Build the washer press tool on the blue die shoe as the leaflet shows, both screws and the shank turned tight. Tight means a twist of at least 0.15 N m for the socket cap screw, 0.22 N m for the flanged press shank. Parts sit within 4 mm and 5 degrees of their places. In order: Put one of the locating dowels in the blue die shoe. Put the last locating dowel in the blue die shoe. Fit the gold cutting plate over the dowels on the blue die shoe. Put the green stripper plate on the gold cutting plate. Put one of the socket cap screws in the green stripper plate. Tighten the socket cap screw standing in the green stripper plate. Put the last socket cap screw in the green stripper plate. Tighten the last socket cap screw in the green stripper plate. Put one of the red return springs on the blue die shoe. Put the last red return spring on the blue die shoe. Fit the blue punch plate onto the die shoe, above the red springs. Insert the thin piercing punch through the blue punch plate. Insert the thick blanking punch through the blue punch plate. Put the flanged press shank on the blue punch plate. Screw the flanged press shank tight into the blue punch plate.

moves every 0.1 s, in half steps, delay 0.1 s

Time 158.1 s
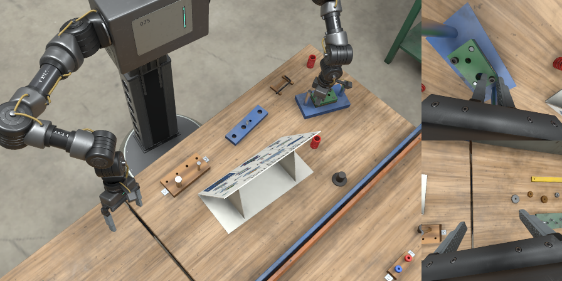C561 R442859378513591460443474422110e377775410 L618910523500600500464500407021e608806572

L500500500500390500500
L500500500500390500500
L500500500500390500500e499504503
L500500500500388500500
L499500498500392500500
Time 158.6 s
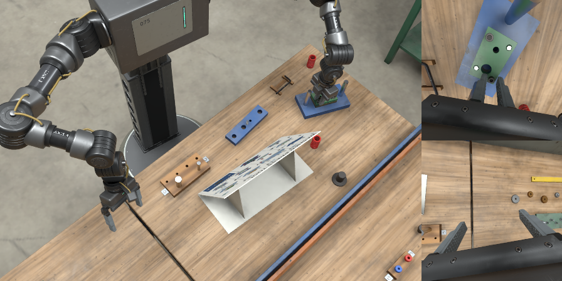C561 R442859378513591460443474422110e377775410 L618910523500600500560500420021e607809574

L498500501500392500500
L498500501500388500500
L500500500500388500500
L500498500500388500500e498506501
L500500500500390500500
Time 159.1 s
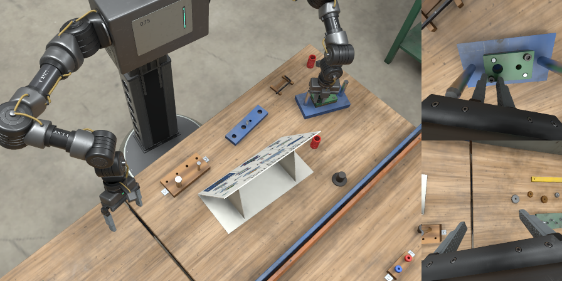C561 R442859378513591460443474422110e377775410 L618910523500600500600500508021e606812575

L500500500500390500500
L498500501500390500500
L500498500500396500479
L500500500500434500500
L500500500500484500500
